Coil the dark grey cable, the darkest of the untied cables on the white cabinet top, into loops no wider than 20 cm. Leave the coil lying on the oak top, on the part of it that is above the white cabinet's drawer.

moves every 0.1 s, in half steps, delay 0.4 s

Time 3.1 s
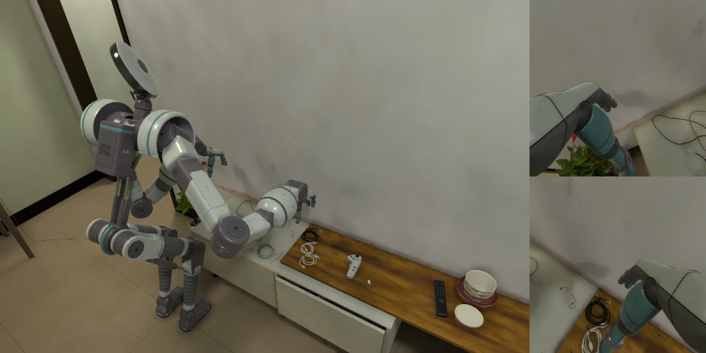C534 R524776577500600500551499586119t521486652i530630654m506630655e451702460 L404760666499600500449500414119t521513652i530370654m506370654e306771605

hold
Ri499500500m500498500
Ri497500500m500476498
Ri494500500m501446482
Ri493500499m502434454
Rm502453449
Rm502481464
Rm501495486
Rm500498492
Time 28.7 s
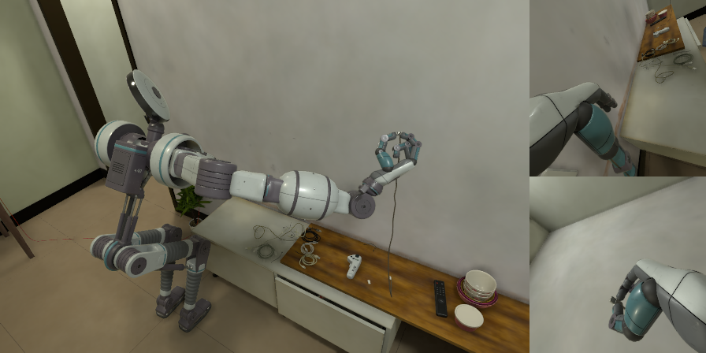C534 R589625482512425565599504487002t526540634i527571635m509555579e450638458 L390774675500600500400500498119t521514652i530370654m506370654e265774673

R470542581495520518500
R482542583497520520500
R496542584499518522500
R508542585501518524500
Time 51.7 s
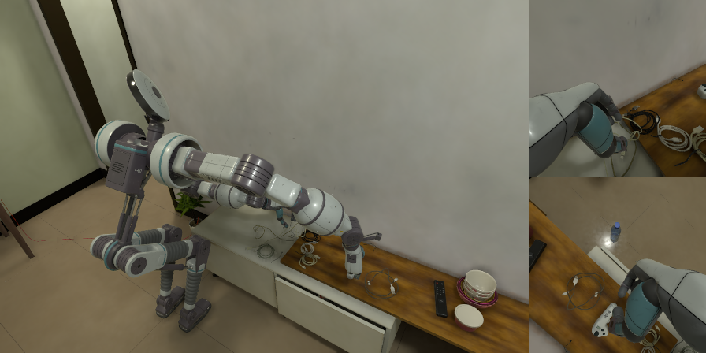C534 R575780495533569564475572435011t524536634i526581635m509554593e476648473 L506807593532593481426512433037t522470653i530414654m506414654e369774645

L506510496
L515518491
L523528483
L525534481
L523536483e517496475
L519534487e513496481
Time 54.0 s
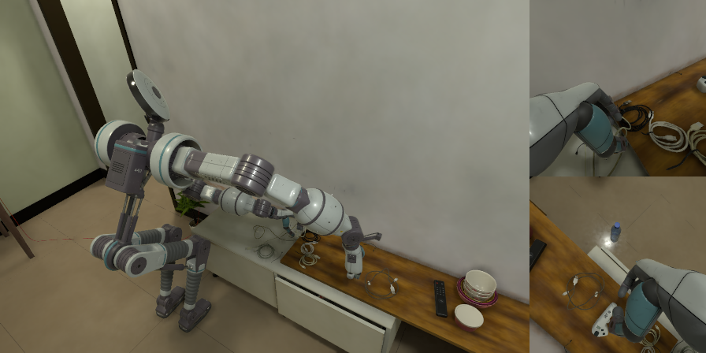C534 R575780495533569564475572435011t524536634i526581635m509554593e476648473 L513819589532593481427511433036t522470653i530414654m506414654e374773636

Lt500497500i500505500m500505500
Lt499497500i500505500m500505500
Lt499497500i500505500m500505500
Lt500496500i500505500m500505500
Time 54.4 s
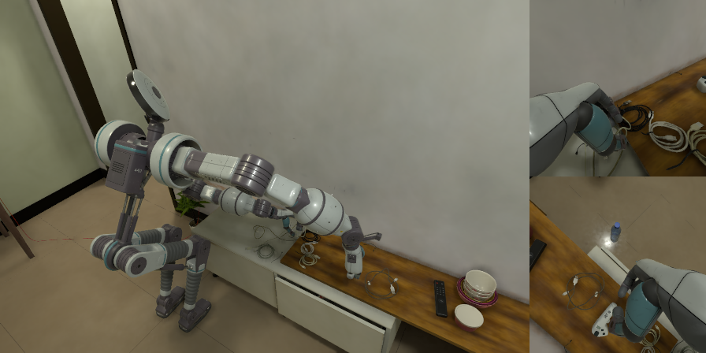C534 R575780495533569564475572435011t524536634i526581635m509554593e476648473 L513819589532593481427511433026t522466653i530420655m506420655e374773636

Lt500496500i500505500m500505500
Lt500496500i500505500m500505500
Lt500496500i500505500m500505500
Lt500496500i500506500m500505500
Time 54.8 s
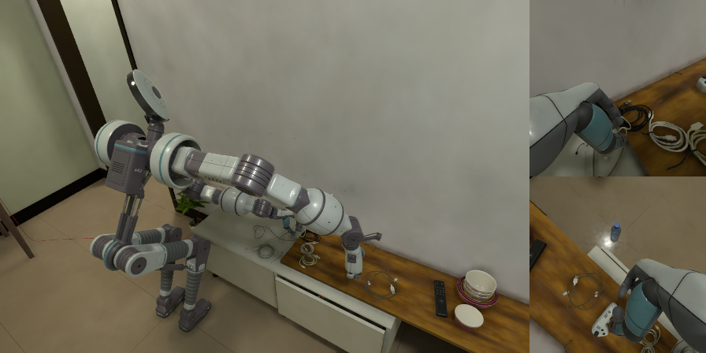C534 R575780495533569564475572435011t524536634i526581635m509554593e476648473 L513819589532593481427511433016t521462653i530426655m506427655e374773636

Lt500496500i500506500m500505500
Lt500496500i500506499m500506499
Lt500496500i500505499
Lt500495500m500503500
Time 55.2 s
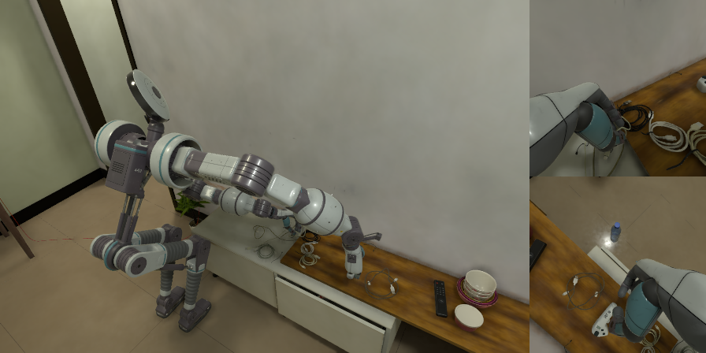C534 R575780495533569564475572435011t524536634i526581635m509554593e476648473 L513819589532593481427511433005t522457653i530432655m506433655e374773636

Lt500494500
Lt500493499
Lt500496499i500504499
Lt500491497i500508497m500502499
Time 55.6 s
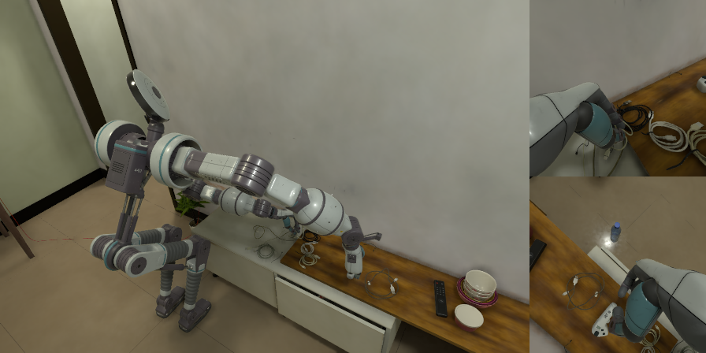C534 R575780495533569564475572435011t524536634i526581635m509554593e476648473 L513819589532593481427511433000t522454654i530437655m506439654e374773636

Lt501487496i499511496m500503498
Lt501486495i499511496m500504498
hold
hold
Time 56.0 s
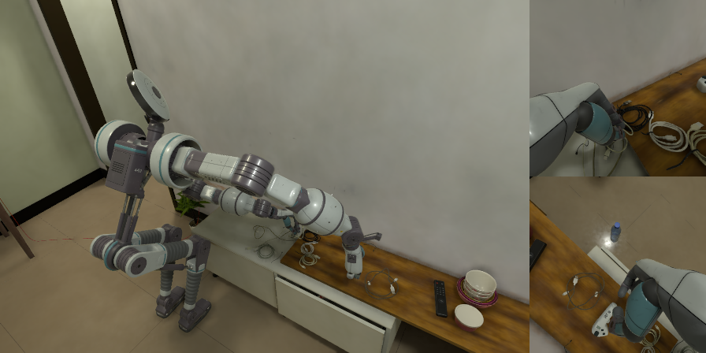C534 R575780495533569564475572435011t524536634i526581635m509554593e476648473 L513819589532593481427511433000t522452654i530437655m506440655e374773636

hold
L500482502
L500462504
L502442506e509488518
L502432506500502500500e515482525
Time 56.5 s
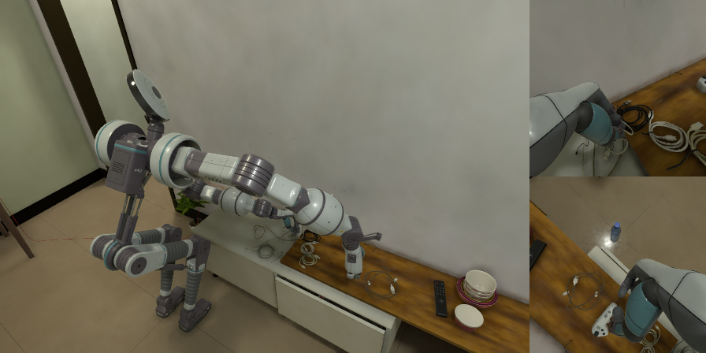C534 R575780495533569564475572435011t524536634i526581635m509554593e476648473 L513819589532593481427511433000t522452653i530438655m506442653e374773636

L502436504e520472533
L502452504e522468537
L502476502e517476525
L500492500
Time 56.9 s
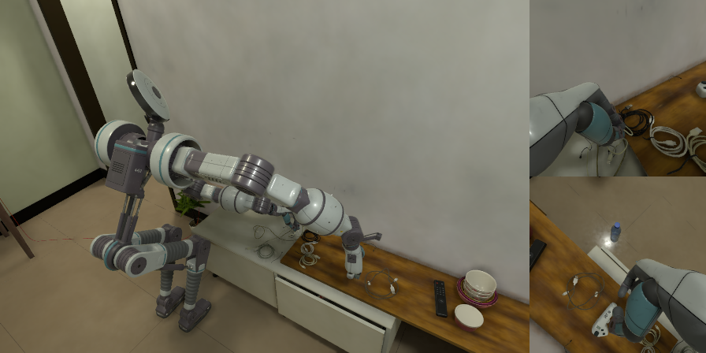C534 R575780495533569564475572435011t524536634i526581635m509554593e476648473 L513810590532593481427512433000t522452653i530438655m506443653e375771640

hold
hold
L502486504
L502466508
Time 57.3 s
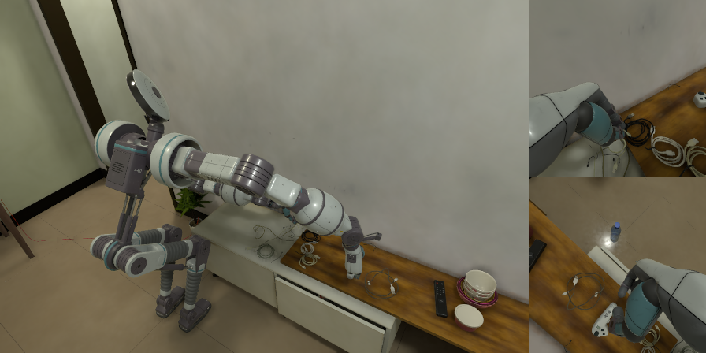C534 R575780495533569564475572435011t524536634i526581635m509554593e476648473 L514801590532593481427512433000t522452653i530438655m506443653e378766645

L503444512e517474525
L505430514e530452546
L507422516e532448544
L505420518e530444544
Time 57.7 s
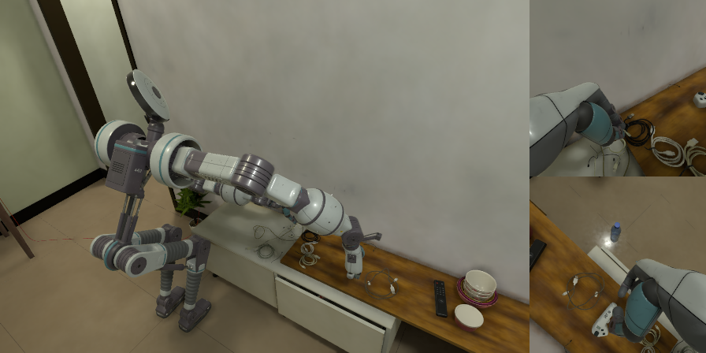C534 R575780495533569564475572435011t524536634i526581635m509554593e476648473 L514799591532593481426512433000t522452653i530438655m506443653e379766645

L503418518e530438548
L501418518500502500500e531428556
L493420520502504500500e525428559
L487420519502506500500e519422563
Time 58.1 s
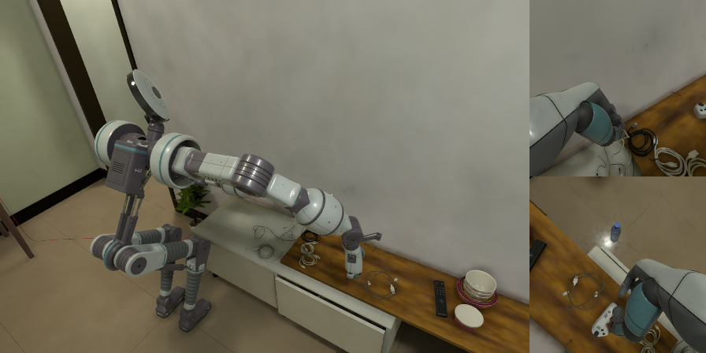C534 R575780495533569564475572435011t524536634i526581635m509554593e476648473 L515784594532593481427512433000t522452653i530438655m506443653e385755654

L481422519502508500500e513420563
L479422519502510498500e509416565
L477422521504510498500e503416562
L473424519504510500500e501410560
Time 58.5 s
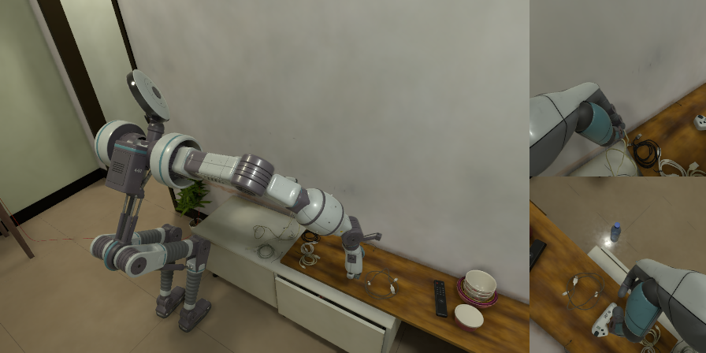C534 R575780495533569564475572435011t524536634i526581635m509554593e476649473 L514767598533593481426513435000t522452653i530438655m506443653e390740667

L467424512e499410554
L459428510500504500500e497410550
L454430504e496414544
L450434501e494410540
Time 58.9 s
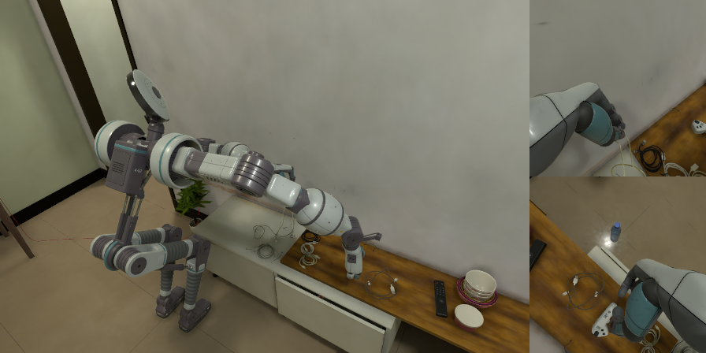C534 R575780495533569564475572435011t524536634i526581635m509554593e476648473 L509750602533593481422516440000t522452653i530438655m506443653e391722680

L450436499e492410534
L452440501e490408530
L462452500e491416524
L474464501e495442512
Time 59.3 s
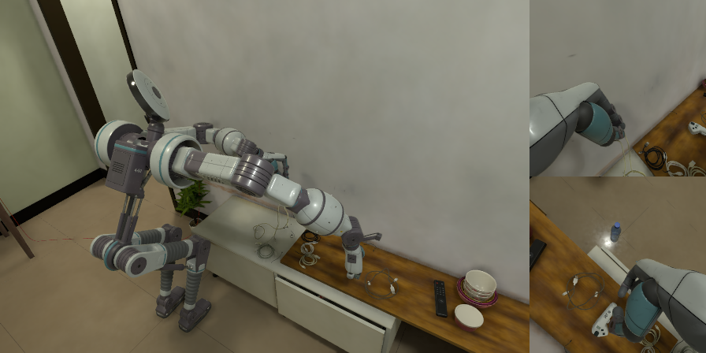C534 R575780495533569564475572435011t524536634i526581635m509554593e476649473 L500735603533592481420517442000t522452653i530438655m506443653e390704689

L488482499
L496494500
hold
hold
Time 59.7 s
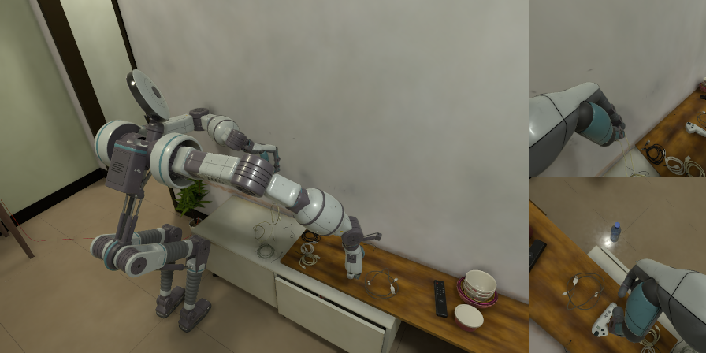C534 R575780495533569564475572435011t524536634i526581635m509554593e476648473 L491724603533592481420517442000t522452653i530438655m506443653e388687694

hold
hold
hold
hold
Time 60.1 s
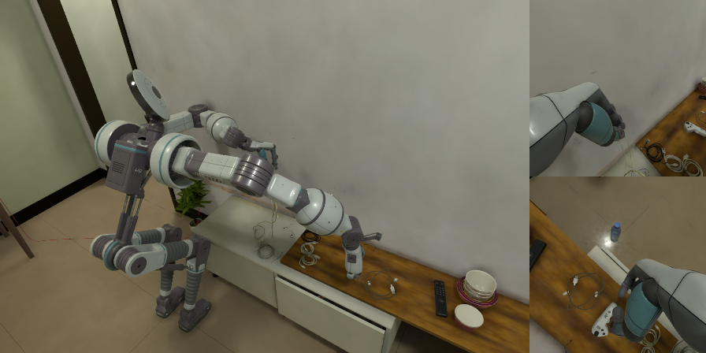C534 R575780495533569564475572435011t524536634i526581635m509554593e476648474 L490722603533593481420516442000t522452653i530438655m506443653e388687695

hold
hold
hold
hold
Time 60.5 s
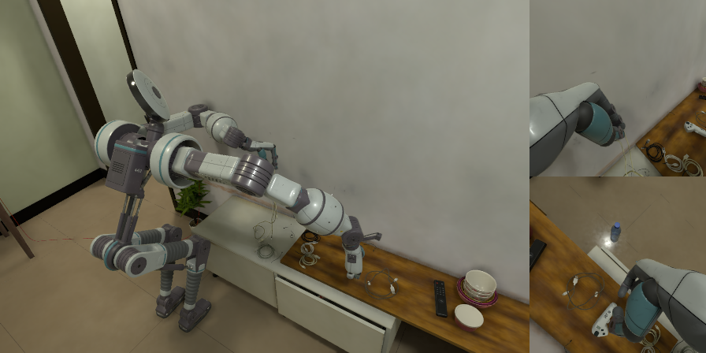C534 R575780495533569564475572435011t524536634i526581635m509554593e476648473 L490722603533593481420516442000t522452653i530438655m506443653e388687695

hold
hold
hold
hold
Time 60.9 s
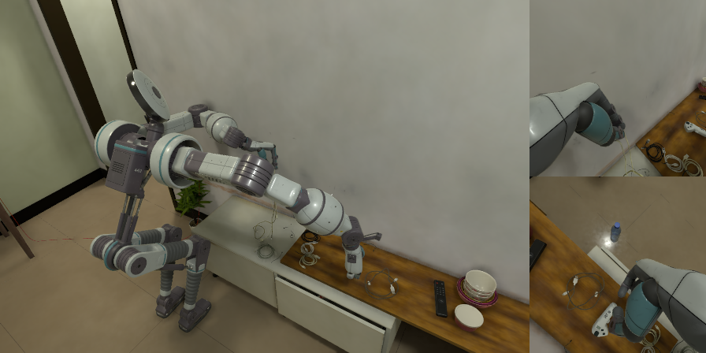C534 R575780495533569564475572435011t524536634i526581635m509554593e476648473 L490722603533593481420516442000t522452653i530438655m506443653e388687695

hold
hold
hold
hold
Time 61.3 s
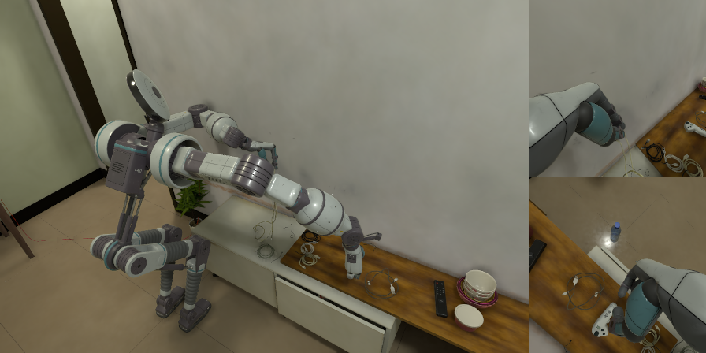C534 R575780495533569564475572435011t524536634i526581635m509554593e476648473 L490722603533593481420516442000t522452653i530438655m506443653e388687695

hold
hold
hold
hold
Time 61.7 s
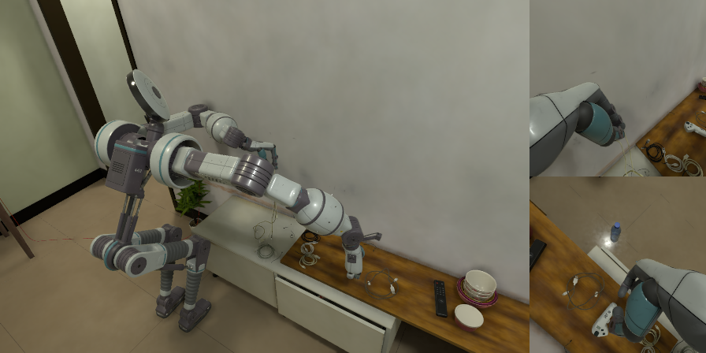C534 R575780495533569564475572435011t524536634i526581635m509554593e476648473 L490722603533593481420516442000t522452653i530438655m506443653e388687695

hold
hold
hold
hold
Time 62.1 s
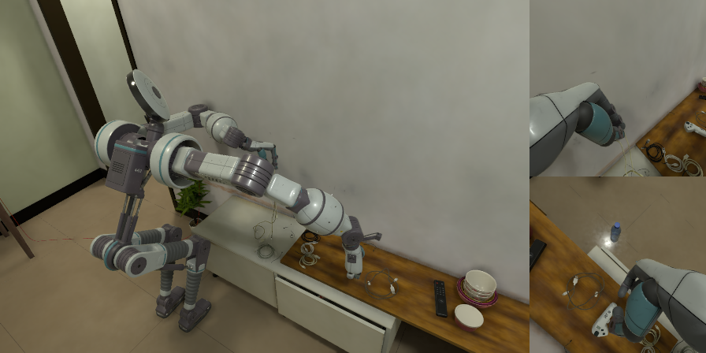C534 R575780495533569564475572435011t524536634i526581635m509554593e476648473 L490722603533593481420516442000t522452653i530438655m506443653e388687695

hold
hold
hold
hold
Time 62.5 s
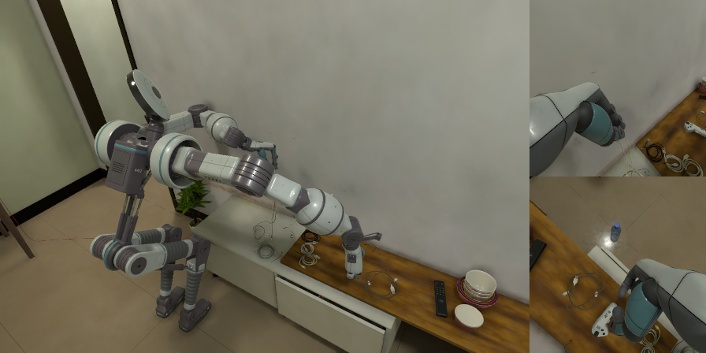C534 R575780495533569564475572435011t524536634i526581635m509554593e476648473 L490722603533593481420516442000t522452653i530438655m506443653e388687695

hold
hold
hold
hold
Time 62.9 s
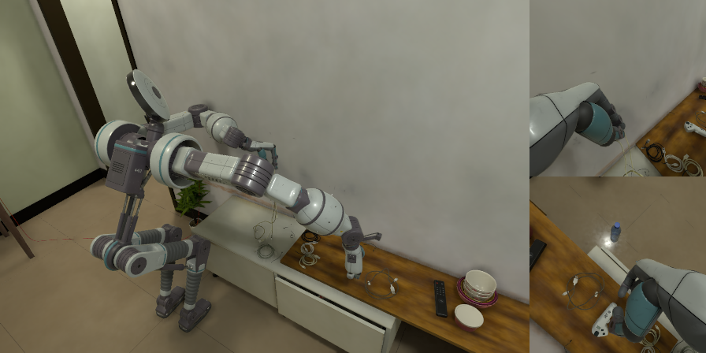C534 R575780495533569564475572435011t524536634i526581635m509554593e476648473 L490722603533593481420516442000t522452653i530438655m506443653e388687695

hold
Le500528496
Le500556492
Le501568488
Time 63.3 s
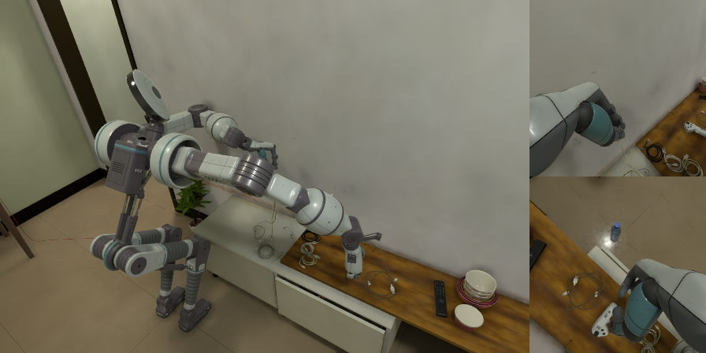C534 R575780495533569564475572435011t524536634i526581635m509554593e476648473 L490722603533593481420516442000t522452653i530438655m506443653e388687695

Le501568484
Le501568482
Le501568480
Le501552482
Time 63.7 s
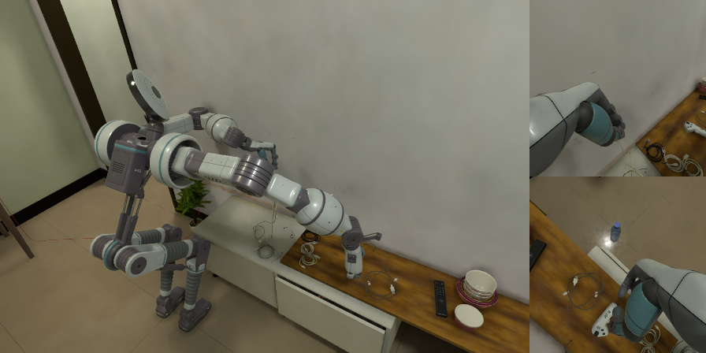C534 R575780495533569564475572435011t524536634i526581635m509554593e476648473 L490722603532593480420516442000t522452653i530438655m506443653e388696693

hold
hold
L500500500
hold
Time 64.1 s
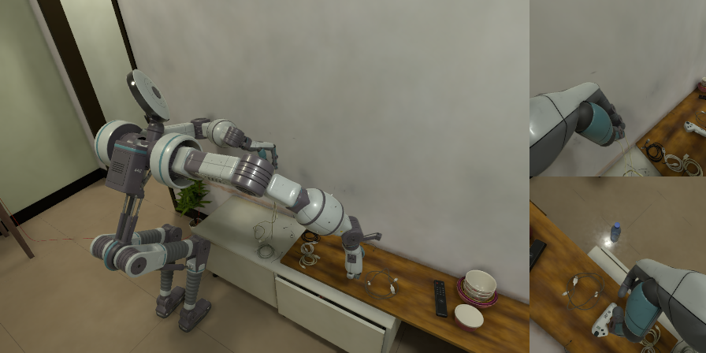C534 R575780495533569564475572435011t524536634i526581635m509554593e476648474 L490722603532593480420516442000t522452653i530438655m506443653e388709690

hold
L484502501e493480514
L464504502e484458529
L440506505e474436545
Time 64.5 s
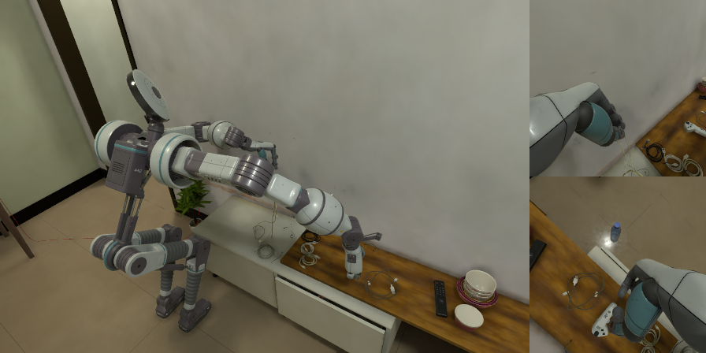C534 R575780495533569564475572435011t524536634i526581635m509554593e476648473 L490722603532593481420516442000t522452653i530438655m506443653e388710689

L424510506e467424550
L415512508500500502500e463434548
L413516510e462466538
L417526512e460500532
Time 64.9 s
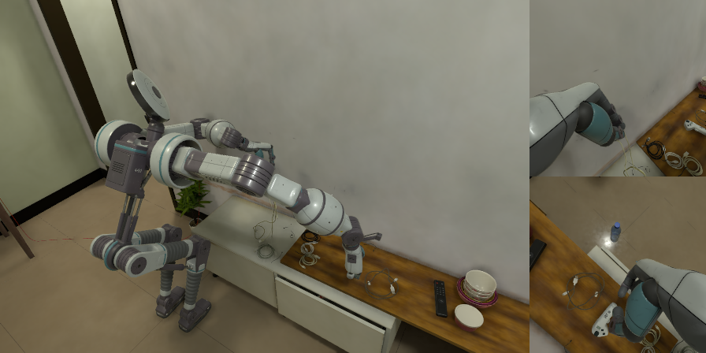C534 R575780495533569564475572435011t524536634i526581635m509554593e476648473 L483723604533592481420516442000t522452653i530438655m506443653e385702695

L425538516e456522530
L433550521e452532530
L439558523e447554527
L441562523e445562523
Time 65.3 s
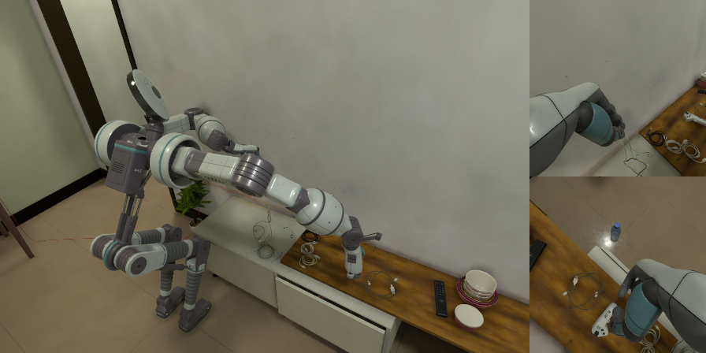C534 R575780495533569564475572435011t524536634i526581635m509554593e476648473 L466727605533592481420517442000t522452653i530438655m506443653e376694704

L443562525e443550523
L445562525e441538525
L447564525e437534523
L451568527e435534521
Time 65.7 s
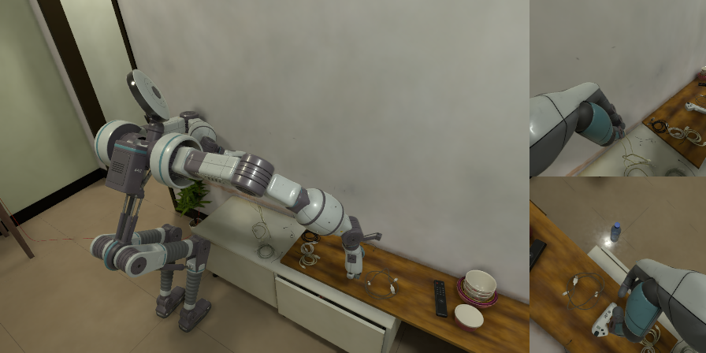C534 R575780495533569564475572435011t524536634i526581635m509554593e476648473 L452738610533593481420516442000t522452653i530438655m506443653e365705709

L458570530e433534521
L464572532e433534519
L468574532e431532514
L468574532e429530512
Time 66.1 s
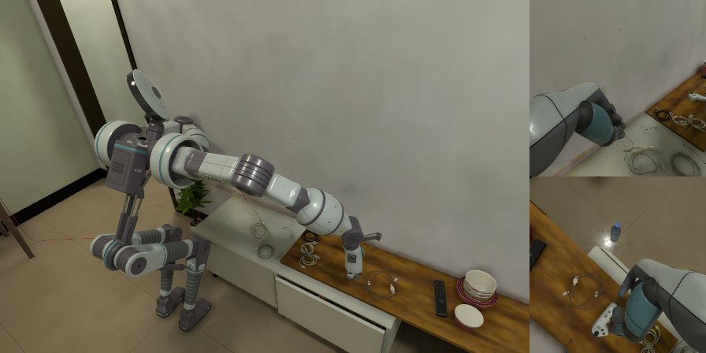C534 R575780495533569564475572435011t524536634i526581635m509554593e476648473 L441752615533593481420516442000t522452653i530438655m506443653e352712714

L470574532e429530510
L474576533e433528509
L480578533e440528505
L494578532e454526500
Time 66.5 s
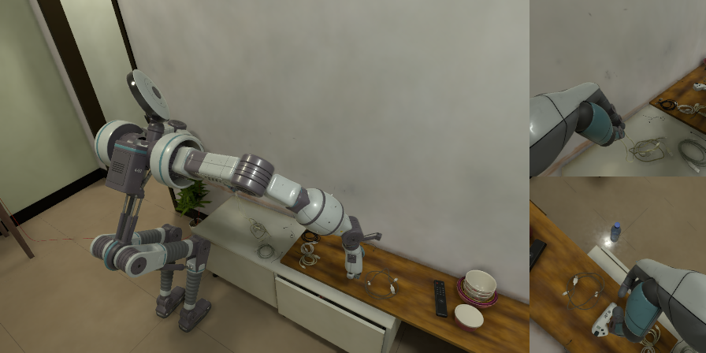C534 R575780495533569564475572435011t524536634i526581635m509554593e476648473 L433768622532593481420516442000t522452653i530438655m506443653e337719718

L508580530e468526496
L519580529e478526493
L523580529e484528491
L525580523e495530488
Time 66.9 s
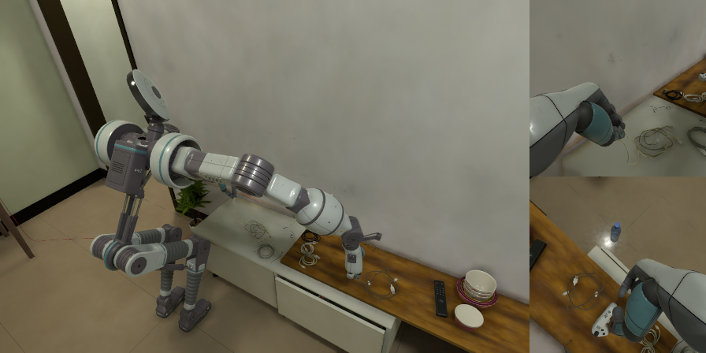C534 R575780495533569564475572435011t524536634i526581635m509554593e476648473 L429782628532593481420516442000t522452653i530438655m506443653e327724718

L529578514e507534482
L538574496e523542475
L545568484e536544468
L541560478e536540468
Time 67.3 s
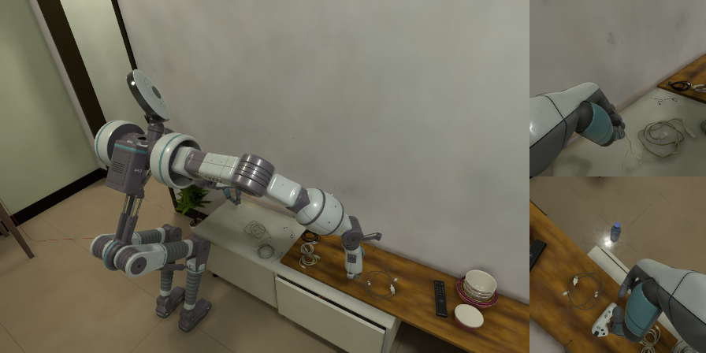C534 R575780495533569564475572435011t524536634i526581635m509554593e476648473 L434801635532593481420516442000t522452653i530438655m506443653e322731716

L535548480e532534472
L527538485e523526477
L521526489e517518483
L510512493
